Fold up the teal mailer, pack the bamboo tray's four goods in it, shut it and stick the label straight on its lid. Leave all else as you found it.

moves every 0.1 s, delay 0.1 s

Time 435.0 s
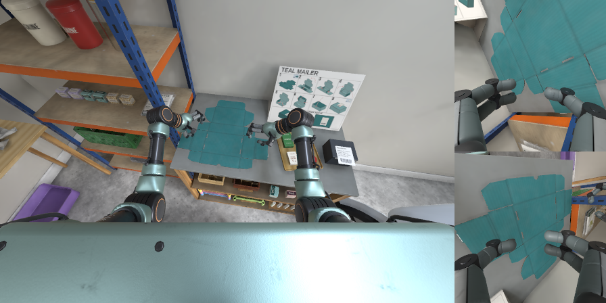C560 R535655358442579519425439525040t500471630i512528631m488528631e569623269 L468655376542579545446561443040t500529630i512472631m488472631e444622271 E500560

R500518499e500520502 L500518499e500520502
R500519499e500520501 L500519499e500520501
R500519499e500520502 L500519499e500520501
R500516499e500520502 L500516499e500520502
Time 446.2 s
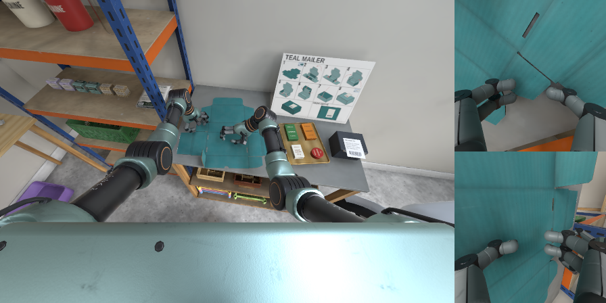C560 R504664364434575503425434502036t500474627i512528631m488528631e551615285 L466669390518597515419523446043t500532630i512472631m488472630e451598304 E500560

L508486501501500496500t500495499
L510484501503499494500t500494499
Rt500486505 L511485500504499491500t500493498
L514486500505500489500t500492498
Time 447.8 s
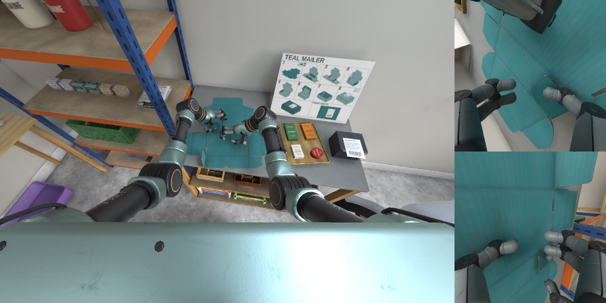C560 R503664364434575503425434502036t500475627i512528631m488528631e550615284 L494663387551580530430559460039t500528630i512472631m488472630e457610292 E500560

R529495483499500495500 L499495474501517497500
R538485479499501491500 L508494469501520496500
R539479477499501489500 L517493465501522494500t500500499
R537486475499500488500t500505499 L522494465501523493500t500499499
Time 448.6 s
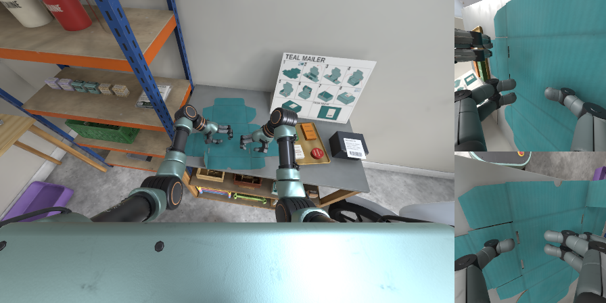C560 R532661346461592502408461504042t500469630i512528631m488528631e555623269 L503663362569572500428569500039t500529629i512472631m488472630e457615282 E500560

R531514476499500486500 L500523498
R520511486499500491500t500501500 L502522498t500505503
R508505498 L504520498t500510505
R502502503499500499500 Lt500513506
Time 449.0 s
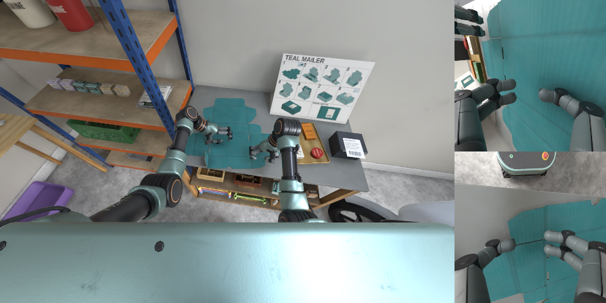C560 R543665340477597502403477504040t500470630i512528631m488528631e557626263 L502665365567574501426567502031t500520625i512472631m488472630e457614286 E500560

Lt500515507
Lt500517507
Lt500518507
R500501502 Lt500520507
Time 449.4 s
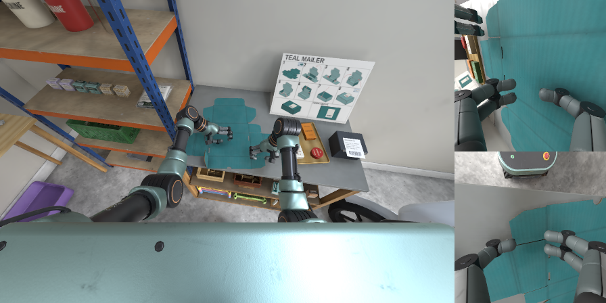C560 R543665340478598501403478504040t500471630i512528631m488528631e556626262 L502665364566575501425566501032t500521626i512472631m488472630e458615286 E500560

R500502503 Lt500521507
R500503504 Lt500522507
L502520498t500522507
Lt500521506
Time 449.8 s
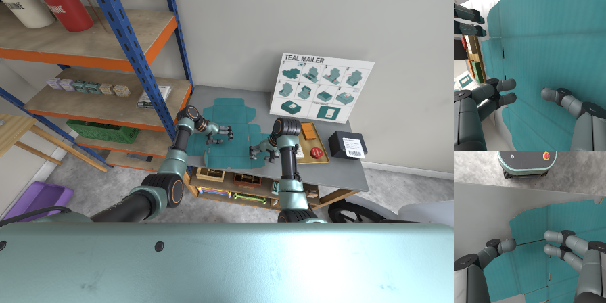C560 R543666340478597501403478504040t500471630i512528631m488528631e556626263 L503664364566575501425566501035t500525628i512472631m488472630e458614286 E500560

hold
hold
R503506503 Lt500520504
R506510502
R507512501 Lt500520504
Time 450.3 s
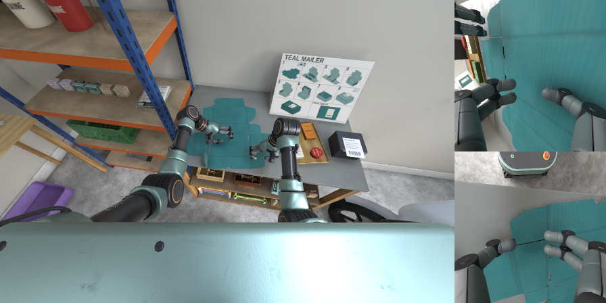C560 R543666340478597501403478504040t500471630i512528631m488528631e557626263 L503664365566575501425566501036t500525628i512472631m488472630e458614286 E500560

R505512501 Lt500520503
R496508502 Lt500519503
R487503503
R488499503
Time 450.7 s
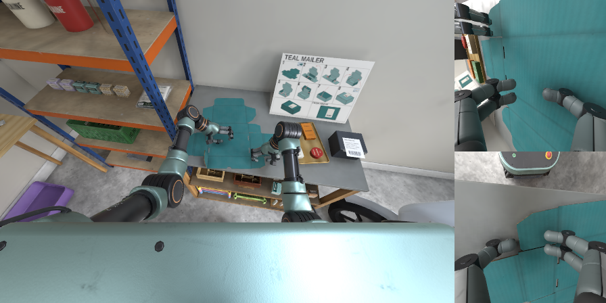C560 R545670340478597501403478504040t500471630i512528631m488528631e558627262 L503664365566575501425566501037t500526627i512472631m488472630e458614286 E500560

R493495503500500501500 Lt500518504
R494490502500500503500
R494486502499500504500t500506498 Lt500517504
R492485502499499507500t500508498 Lt500517505
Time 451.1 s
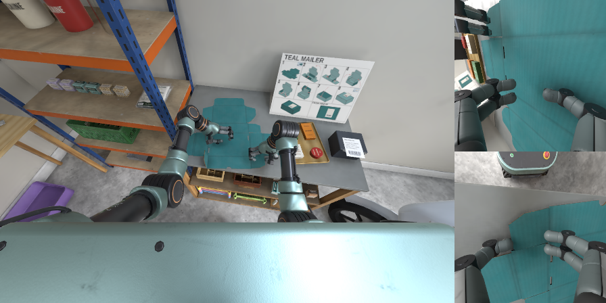C560 R542667340477597502403477504045t500466631i512528631m488528631e556626262 L503664365566575501425566501037t500526626i512472631m488472630e458614286 E500560

R491485502500500511500t500509497
R489485503500500513500t500510497 Lt500516505
R486486503500500514500t500510497
R480487503500500517500 Lt500515505
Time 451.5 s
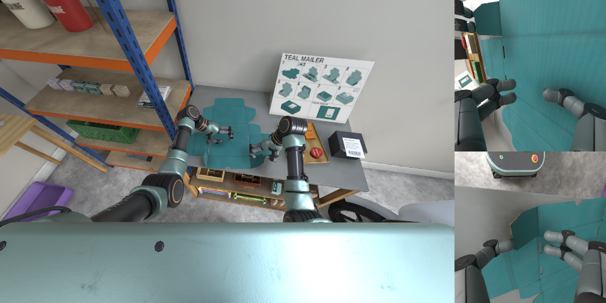C560 R540660340465594502407465503042t500469629i512528631m488528631e560626263 L503664365566575501425566501037t500526626i512472631m488472630e457614286 E500560

R475489503500500518500
R471495504500500515500t500501503
R467503504500500511500t500498504 Lt500515505
R466510503500500509500t500496505 Lt500514505
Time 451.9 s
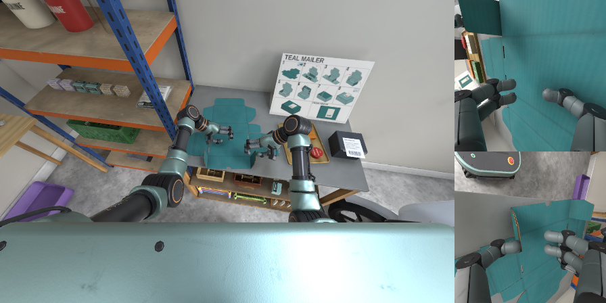C560 R530654340445583503417445503033t500478625i512528631m488528631e563626263 L503664365566575501425566501037t500526626i512472631m488472630e458614286 E500560

R469514503500500508500t500496503
R474521503500500507500t500495502
R481524501500500506500
R491515487500500505500t500496501 Lt500514506
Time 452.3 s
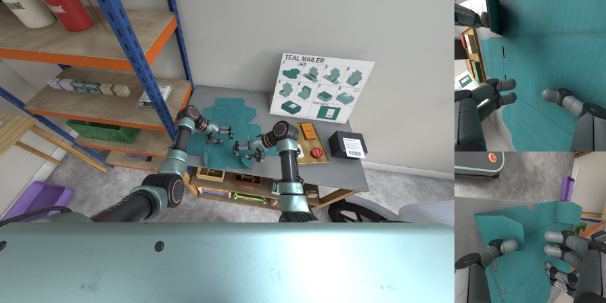C560 R518660340435576503424435502037t500474630i512528631m488528631e556627261 L503664365566575501425566501036t500525626i512472631m488472630e458614286 E500560

R501501473500500504500t500497500
R505496466499499504500
R505492470499499505500
R504488490499498507500
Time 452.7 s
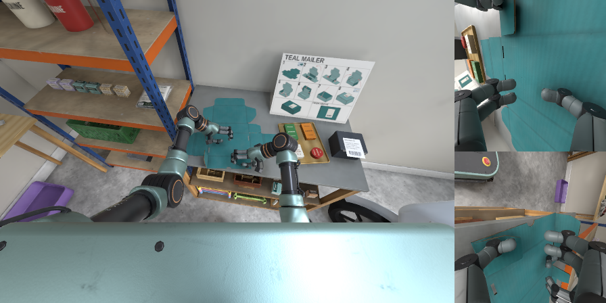C560 R516661330431572503428431502041t500470630i512528631m488528631e557628250 L503664365566575501425566501035t500524626i512472631m488472630e458614286 E500560

R504485510500498509500
R504482520500498511500t500501499
R504479520500499513500
R504479522500500514500 Lt500515505
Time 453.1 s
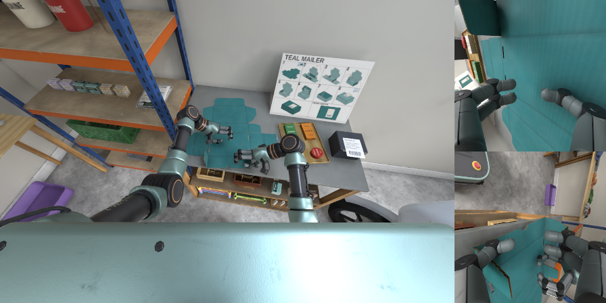C560 R518654329422563501437422500041t500470630i512528631m488528631e564629251 L503664365566575501425566501035t500524626i512472631m488472630e458614286 E500560

R504480525500500515500t500501500
R504483528501499515500
R504487531501499514500t500501500
R504493532501500512500 Lt500516505
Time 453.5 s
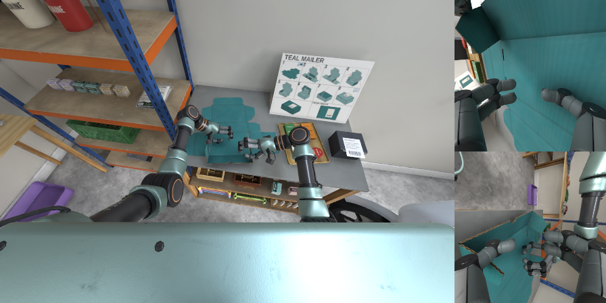C560 R519645337411545500455411501040t500471629i512528631m488528631e572627259 L503664365566575502425566502035t500524626i512472631m488472630e457614286 E500560

R504498534501500510500
R502504533501499506500
R500508534500499503500t500497501
R500503537500500500500t500496501
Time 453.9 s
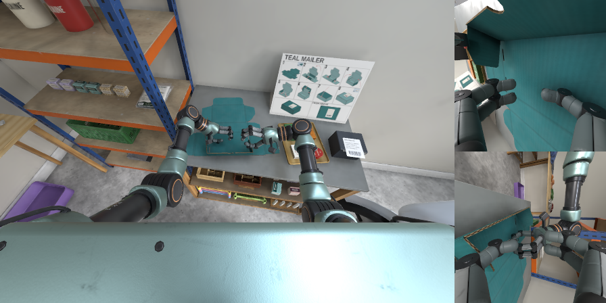C560 R521642350405532501468405500037t500474629i512528631m488528631e574623271 L503664365566575501425566502035t500524626i512472631m488472630e457614286 E500560

R501495539500501497500t500496501
R506497533499504488500t500496501
R511504524497507478500t500498500
R513507519497509473500t500501500
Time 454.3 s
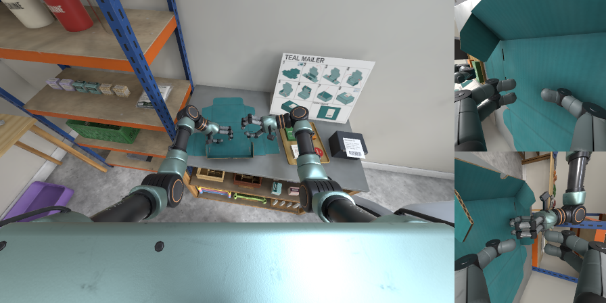C560 R522642363408539502461408502041t500470630i512528631m488528631e572617283 L503664365566575501425566502035t500524626i512472631m488472630e458614285 E500560

R513508517497510472500
R513510517496511472500
R515512518495512473500 Lt500517505
R518517520493514475500
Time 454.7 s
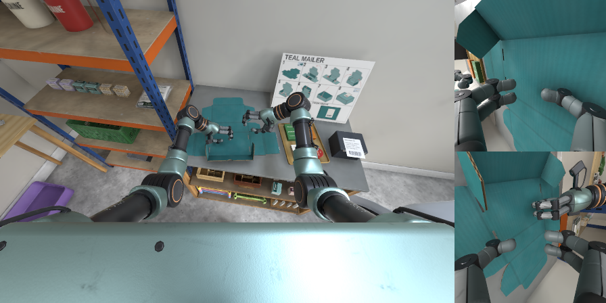C560 R529645371432573512429431514040t500471630i512528631m488528631e568615286 L503664365566575501425566502035t500524626i512472631m488472630e458614286 E500560

R520522523492516477500
R522525525492518478500
R523527526492518480500
R524530525494516485500
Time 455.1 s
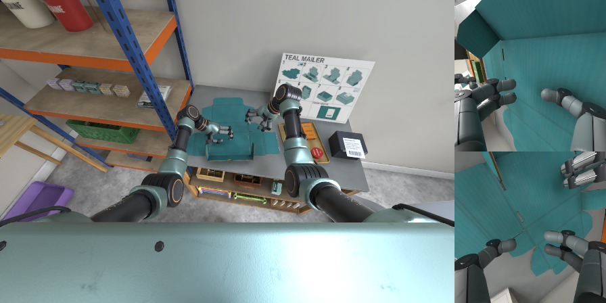C560 R538654380464592515416461538040t500471630i512528631m488528631e561610293 L503664365566575501425566502035t500524626i512472631m488472630e458614286 E500560

R524532523496513490500 L500520495
R516522515498508495500
R506509506
R500502502500501500500
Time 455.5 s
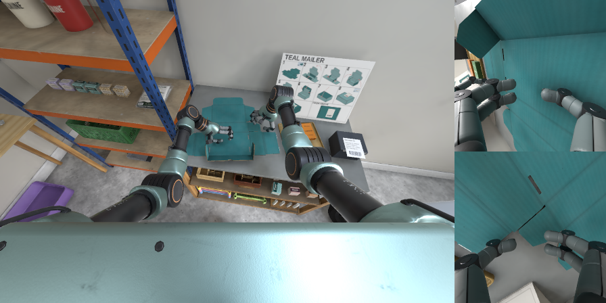C560 R547665388481597513420477556040t500471630i512528631m488528631e561601302 L503664365566575501425566501035t500524626i512472631m488472630e458614285 E500560

hold
hold
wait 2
R499502501
R499502500
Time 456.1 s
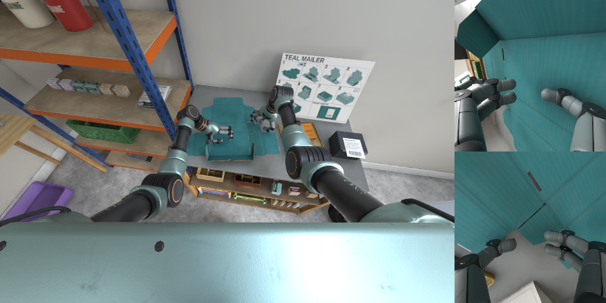C560 R547666388482597513421477556040t500471630i512528631m488528631e561601302 L503664365566575501425566502035t500524626i512472631m488472630e458614286 E500560

Lt500518505
hold
hold
R499506504500499500500
R498510506501498500500
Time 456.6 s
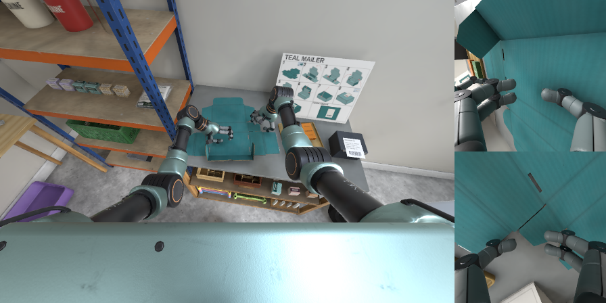C560 R547666388482597513421477556040t500471630i512528631m488528631e561602302 L503664365566575501425566502035t500524626i512472631m488472630e458614286 E500560

R497512507
R496511507501499500500
R491507505
R486504502500499500500 Lt500517505
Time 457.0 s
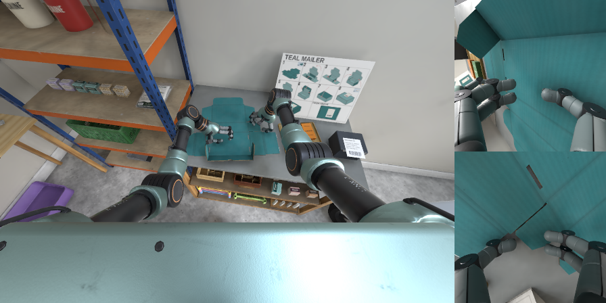C560 R546670390481597514419476554040t500471630i512528631m488528631e561598304 L503664365566575501425566502035t500525626i512472631m488472630e458614286 E500560

R488500501
R493497500500500501500
R497491501500500502500
R498486501501500503500
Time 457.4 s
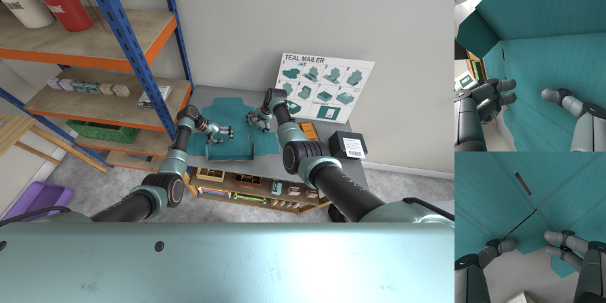C560 R542669390481597515419476553040t500471630i512528631m488528631e558598304 L503664365566575501425566502035t500525626i512472631m488472630e458614286 E500560

R496483502503500506500
R494485501505500508500
R492486501506500510500
R490486500506500511500
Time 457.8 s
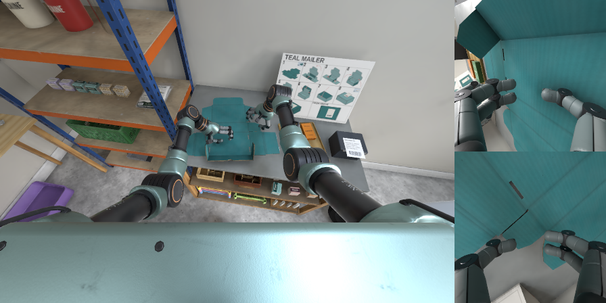C560 R540662390473594519421467552040t500471630i512528631m488528631e560603301 L503664365566575501425566502035t500525626i512472631m488472630e458614286 E500560

R486486500508500512500
R479488500509500513500
R473494502507500512500
R469501504505500509500
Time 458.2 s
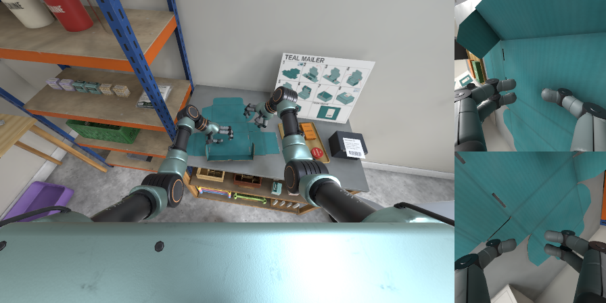C560 R534655390457585530429448547040t500471630i512528631m488528631e561610294 L503664365566575501425566502035t500525626i512472631m488472630e458614286 E500560

R467509505504500505500
R470516503502500501500
R475523502501500498500
R481525505
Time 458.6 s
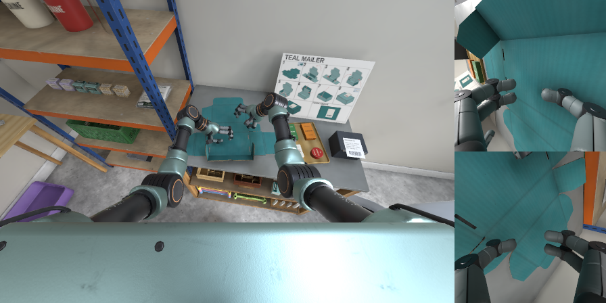C560 R520658391450580534433439544040t500471630i512528631m488528631e555611292 L503664365566575501425566502035t500525626i512472631m488472630e458614286 E500560

R492514518502502500500 Lt500516505
R501500531504505502500
R505494535505504503500
R505495531507501502500
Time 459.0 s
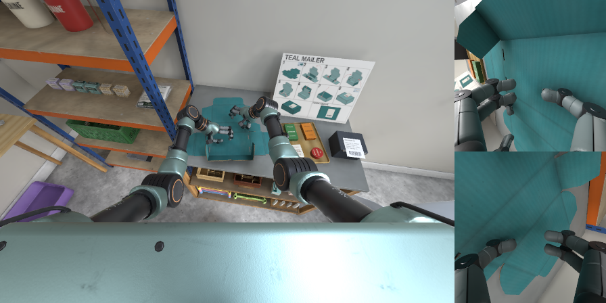C560 R516663397451578539435438544040t500471630i512528631m488528631e553605297 L503664365566575501425566502035t500525626i512472631m488472630e458614286 E500560

R502497518509496499500
R500499506510490497500
R499501500510487497500
R500501498510487497500
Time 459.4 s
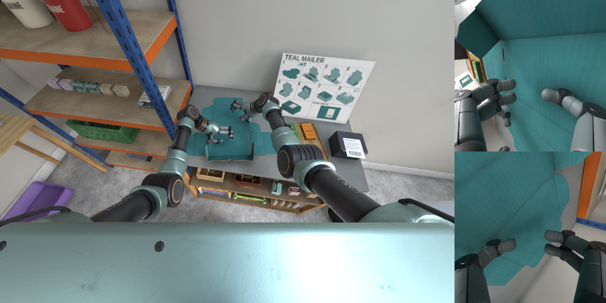C560 R517661405449573545433433532040t500471630i512528631m488528631e555600303 L503664365566575501425566502035t500524626i512472631m488472630e458614285 E500560

R500501498510487497500
R499501498511486497500
R499501498511486497500
R499502498511487496500
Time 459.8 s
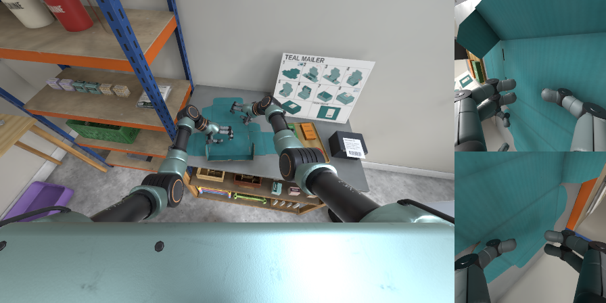C560 R517660404443568546426433507040t500471630i512528631m488528631e557602301 L503664365566575501425566502035t500524626i512472631m488472630e458614286 E500560

R499501498511487496500
R499501497510487497500
R500500493508488499500
R501498489505490501500
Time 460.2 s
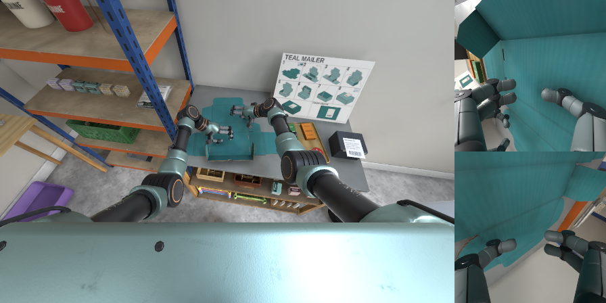C560 R516660402437564545424438481040t500471630i512528631m488528631e558603300 L503664365566575501425566502035t500524626i512472631m488472630e458614286 E500560

R501491488499494506500
R502483490492496511500
R503480491489496514500
R503480490488496515500
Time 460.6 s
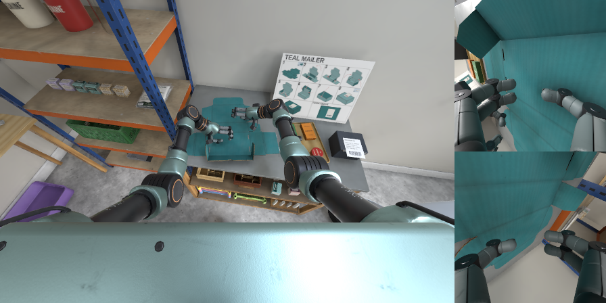C560 R517656397428558538431432474040t500471630i512528631m488528631e561606298 L503664365566575501425566502035t500524626i512472631m488472630e458614286 E500560

R504483486488495514500
R504483485490495514500
R504485482490494514500
R504488478490494514500
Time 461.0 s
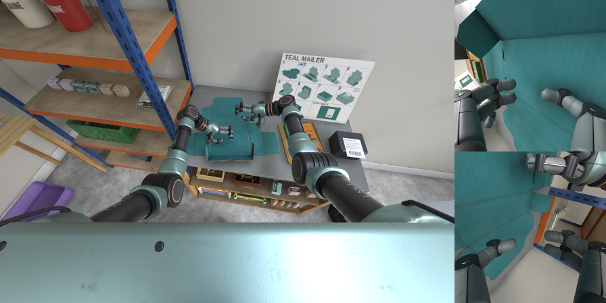C560 R518647390415547524449416483040t500471630i512528631m488528631e567605299 L503664365566575501425566502035t500524626i512472631m488472630e458614286 E500560

R504492475491494512500
R504498473493495510500
R502503473496496506500
R501508473498498503500
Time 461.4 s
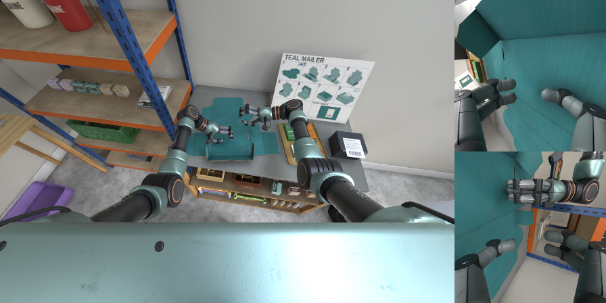C560 R520642379406533511466407490040t500471630i512528631m488528631e570608295 L503664365566575501425566502035t500524626i512472631m488472630e458614286 E500560

R499506484
hold
Lt500515505
hold
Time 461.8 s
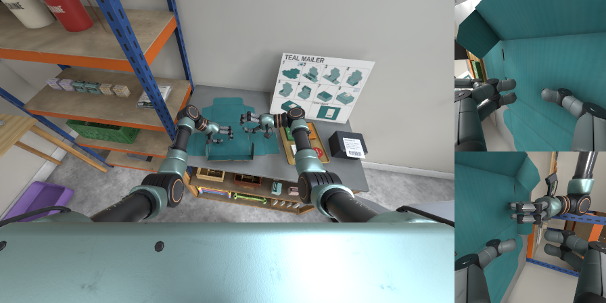C560 R520644371405531509468406491040t500471630i512528631m488528631e571614288 L503664365566575501425566502035t500525626i512472631m488472630e458614286 E500560

hold
Lt500515506
R504502505498502495500
R511503511494507487500
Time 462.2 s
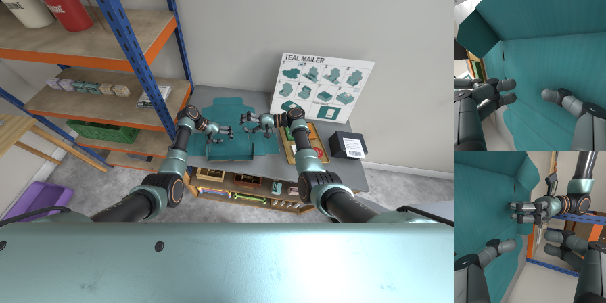C560 R520644371406531509468406492040t500471630i512528631m488528631e571614288 L503664365566575501425566502035t500524626i512472631m488472630e458614286 E500560

R516503515491511481500
R518503516489513478500
R518503516489513478500 Lt500516505
R517503516490512478500
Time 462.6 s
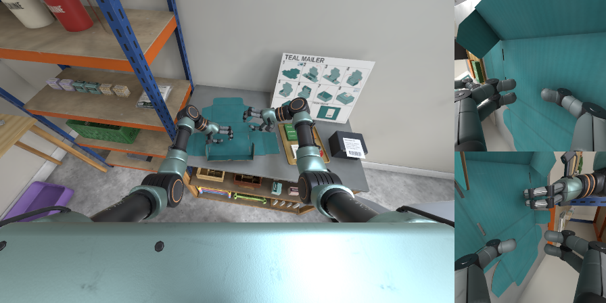C560 R528646377421558518443419511040t500471630i512528631m488528631e572614288 L503664365566575501425566502035t500524626i512472631m488472630e458614286 E500560

R517503517490512478500
R518503518490512478500
R517504516490512479500
R517505517490512478500
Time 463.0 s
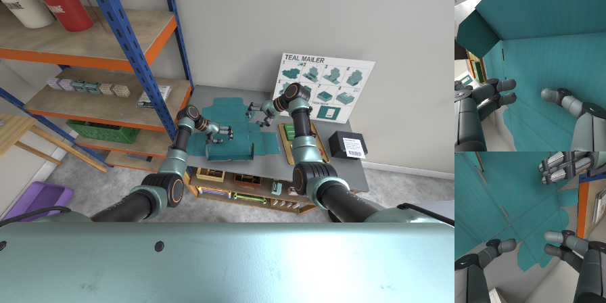C560 R536647384447582519424443533040t500471630i512528631m488528631e567610293 L503664365566575501425566502035t500524626i512472631m488472630e458614286 E500560

R516511516491512479500
R517520516492511480500
R515532512494508484500
R510543507497504492500
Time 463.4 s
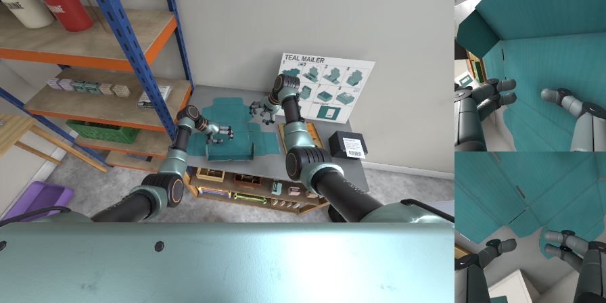C560 R544653390476596515419472551040t500471630i512528631m488528631e561602302 L503664365566575501425566502035t500524626i512472631m488472630e458614286 E500560

R505544503 Lt500517505
R502533502
R496521501501500500500
R487509501
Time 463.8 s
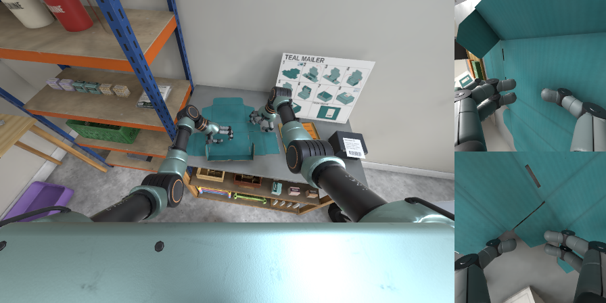C560 R546669390481597514419476554040t500471630i512528631m488528631e561597305 L503664365566575501425566502035t500524626i512472631m488472630e458614285 E500560

R486502501
R490498500
R495494500500500501500
R497488501501500502500
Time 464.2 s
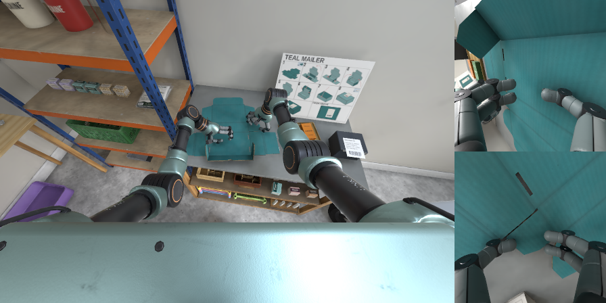C560 R542669390481597514419476553040t500471630i512528631m488528631e559598305 L503664365566575501425566502035t500524626i512472631m488472630e458614286 E500560

R496484501502500504500
R495484501504500507500
R494486501505500510500
R492486500506500511500
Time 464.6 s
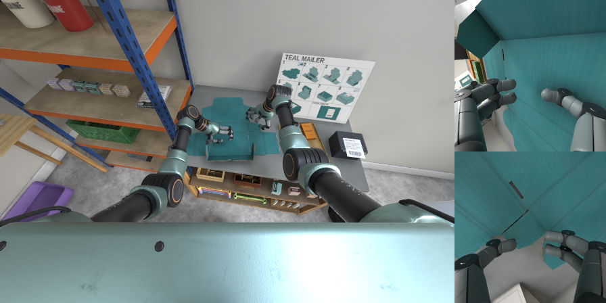C560 R540662390473595519421467552040t500471630i512528631m488528631e559602301 L503664365566575501425566502035t500524626i512472631m488472630e458614286 E500560

R488485500507500512500
R482486500509500513500
R475490502509500513500
R470498503506500511500
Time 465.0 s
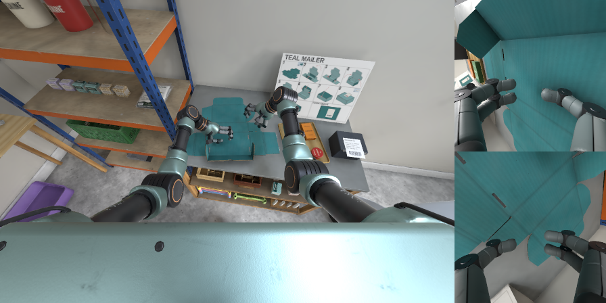C560 R534655390457585530429448547040t500471630i512528631m488528631e561609295 L503664365566575501425566502035t500524626i512472631m488472630e458614286 E500560

R468505505504500506500
R469513504503500502500
R472519503502500499500
R478525501502500498500
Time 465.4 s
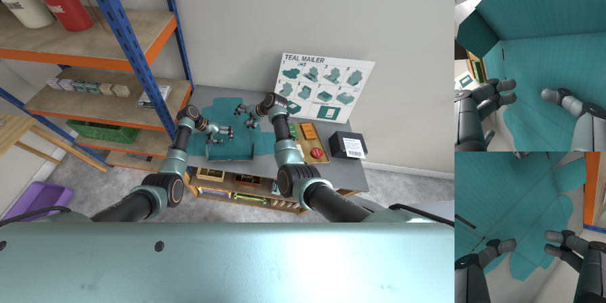C560 R520658391450580535433439543040t500471630i512528631m488528631e556611292 L503664365566575501425566502035t500524626i512472631m488472630e458614286 E500560

R487521509502501498500
R497509523503504500500
R503496535505505502500
R505493538505506503500
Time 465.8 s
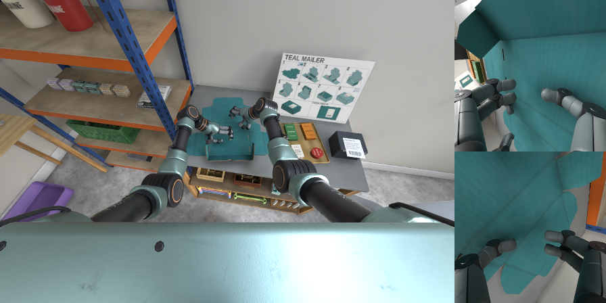C560 R516663397452578540434438543040t500471630i512528631m488528631e552608295 L503664365566575501425566502035t500524626i512472631m488472630e458614286 E500560

R504495530504505503500
R501498515
hold
hold
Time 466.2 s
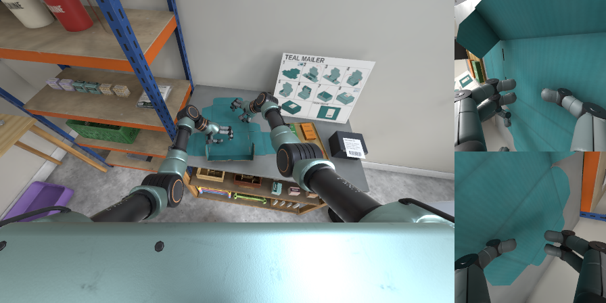C560 R517661406452575546438434543040t500471630i512528631m488528631e554599303 L503664365566575501425566502035t500524626i512472631m488472630e458614285 E500560

hold
L499520495 B500499500
L498520494 B501496502
L496520493498502495500 B503493504
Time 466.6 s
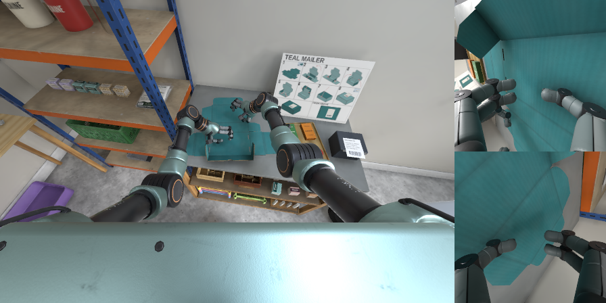C560 R517661406452575546438434543040t500471630i512528631m488528631e554599303 L503664365566575501425566502035t500524626i512472631m488472630e458614286 E500560

L496520492 B504491505
R501502502 L495520492 B503490505
L496520493 B503491505
L498520494497502495500 B502495503
